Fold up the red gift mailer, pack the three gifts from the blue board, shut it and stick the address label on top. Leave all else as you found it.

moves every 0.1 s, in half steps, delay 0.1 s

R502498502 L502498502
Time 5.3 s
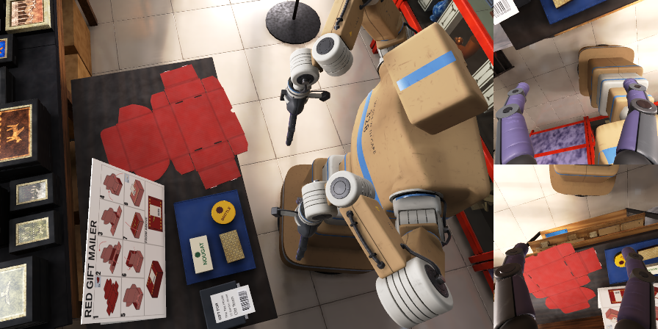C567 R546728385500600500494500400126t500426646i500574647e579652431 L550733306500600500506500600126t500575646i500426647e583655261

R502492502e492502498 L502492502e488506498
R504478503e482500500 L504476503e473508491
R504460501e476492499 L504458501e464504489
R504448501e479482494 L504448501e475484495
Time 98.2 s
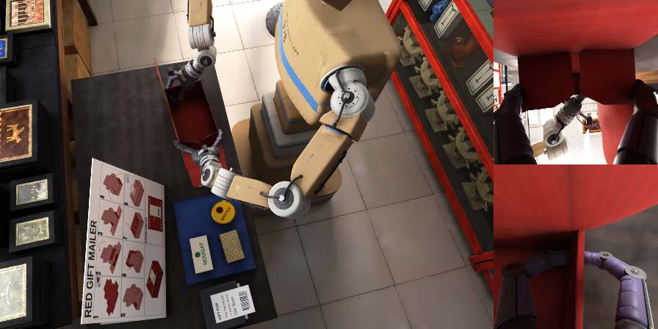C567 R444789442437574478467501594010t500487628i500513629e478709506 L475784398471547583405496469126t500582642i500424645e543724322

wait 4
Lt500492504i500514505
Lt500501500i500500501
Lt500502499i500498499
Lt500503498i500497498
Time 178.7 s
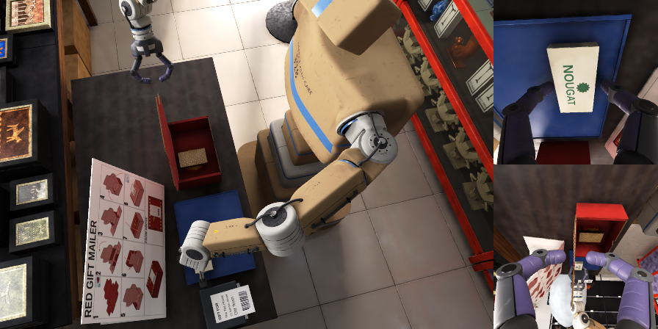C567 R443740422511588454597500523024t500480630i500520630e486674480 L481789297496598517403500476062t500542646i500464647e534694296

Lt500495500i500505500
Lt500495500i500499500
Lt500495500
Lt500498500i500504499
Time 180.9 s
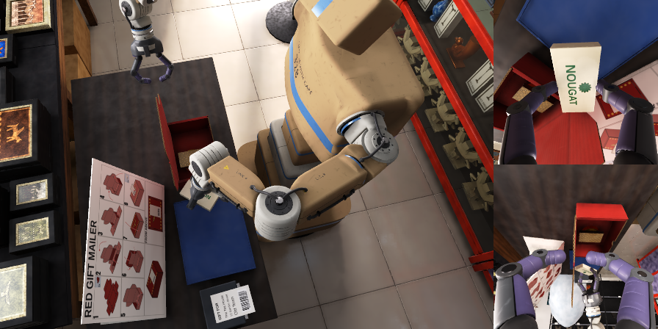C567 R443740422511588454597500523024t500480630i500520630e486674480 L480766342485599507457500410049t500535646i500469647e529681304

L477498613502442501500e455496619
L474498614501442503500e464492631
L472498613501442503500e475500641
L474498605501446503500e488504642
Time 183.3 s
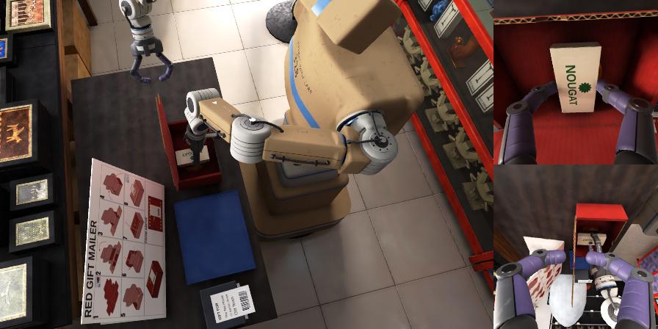C567 R443740422511588454597500523024t500480630i500520630e486673480 L471782380483598496524500403049t500535646i500469647e517690348

hold
L503498499t500492499i500511498
Lt500497500i500504500
Lt500501500i500499500
Lt500503500i500497500
Lt500505500i500495500
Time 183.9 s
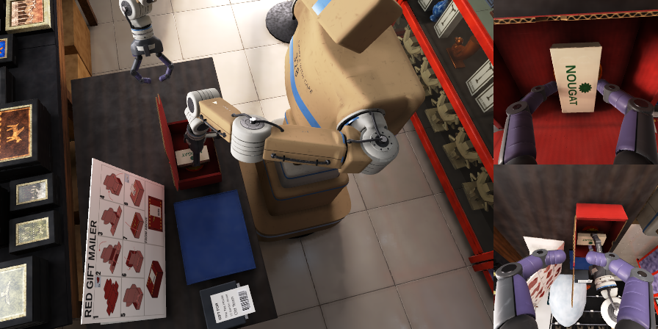C567 R443740422511588454597500523024t500480630i500520630e486673480 L471782380483598496524500403052t500536646i500468647e517690349

Lt500510500i500488500
Lt500507500i500490500
Lt500503500i500493500
Lt500499500i500498500
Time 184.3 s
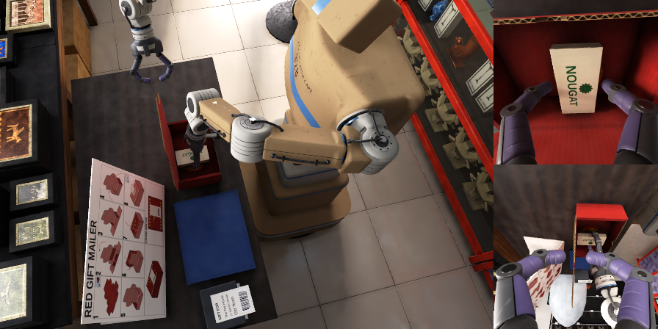C567 R443740422511588454597500523024t500480630i500520630e486673480 L471783380483598496524500403070t500545646i500458647e517690349

hold
L504488497
L504452497
L504420497
L503436499
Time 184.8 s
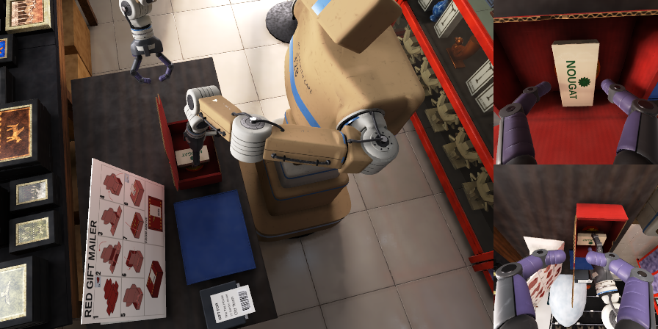C567 R443740422511588454597500523024t500480630i500520630e486673480 L470777380483598496524500403070t500544646i500457647e517687348

L503474499
hold
hold
hold
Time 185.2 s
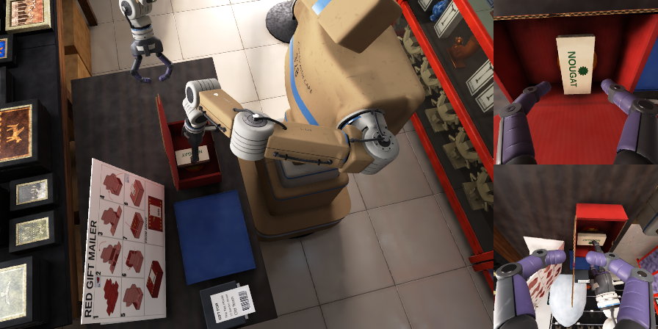C567 R443740422511588454597500523024t500480630i500520630e486673480 L470771380483598496524500403070t500544646i500457647e518682347

L505496498
R505498498 L516484484500512500500t500488500i500512500
R503502499501500498500 L533462457500536500500
R504504497 L547444435500556500500t500488500i500512500
R505504496501500498500 L553436424503564499500t500488500i500512500
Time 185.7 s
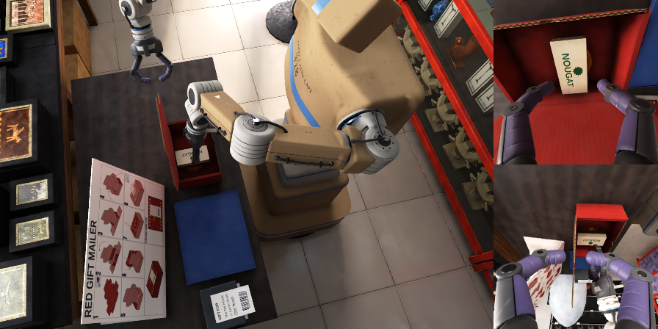C567 R443740423512588454597499523024t500480630i500520630e486673479 L473768377482598497513500401054t500535646i500465647e518679340

R503504499501500498500 L547436423502564501500e540444390
R502504501 L537434420505566503500t500496499i500507498e553446392
R503504499501500498500 L525436418506564506500t500496500i500505500
R503506499 L514438412509564509500t500497499i500505499
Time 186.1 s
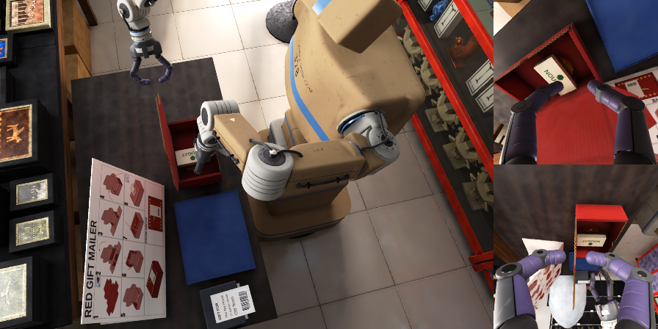C567 R443742422513588455597498524024t500480630i500520630e486674477 L482755361481598507468501405032t500524646i500476647e526667316

R504504497499500497500 L506438410511566513500t500493498i500509498
R503504499 L498440412512566516500t500499500i500502500
R502506501501500498500 L478452424513566514500t500496499i500505498
R502506501 L445472442515566510500t500501501i500500501
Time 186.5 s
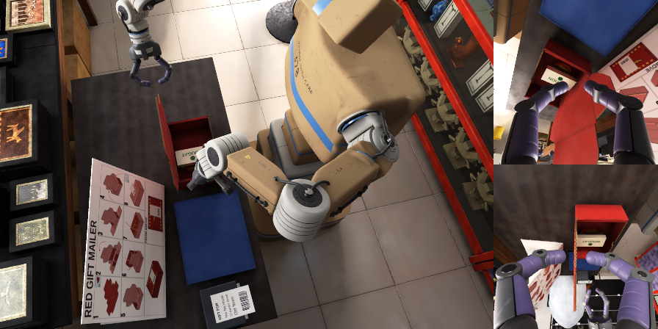C567 R442743422515588455597496523024t500480630i500520630e486675474 L483743344480595524429502430020t500519645i500483645e541663296

R502506501501498498500 L423492462518560505500t500501501i500498501
R503504504 L416508483517550502500
R504502502501500498500 L423510494517540502500e419534597
L452504501510524503500e444528572
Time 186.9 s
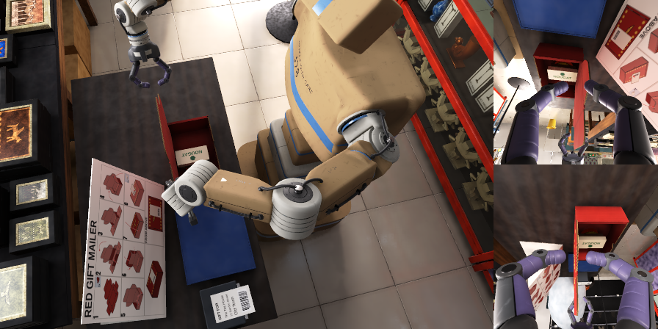C567 R442745421516588456597495524024t500480630i500520630e486676471 L470741335490590542406506465022t500520646i500481646e535666302

L484496500
hold
L504498500499500502500
hold
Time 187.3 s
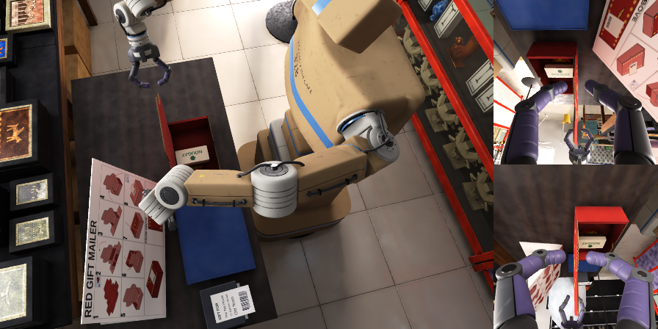C567 R442745421516588456597494524024t500480630i500520630e486676470 L463741335494588547403506476023t500521646i500481646e528669310

hold
hold
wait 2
R508498502 L505496503
hold
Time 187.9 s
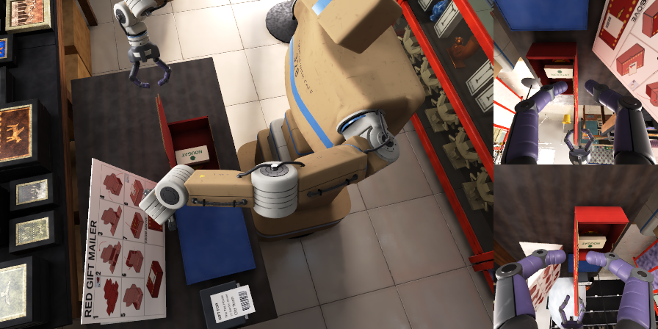C567 R442745421516588456597494524024t500480630i500520630e486676470 L463741335494588547403506476023t500521646i500481646e528669310

hold
hold
R509518487498500499500t500504500i500496500 L500516516t500495500i500504500
R515538472 L499536531
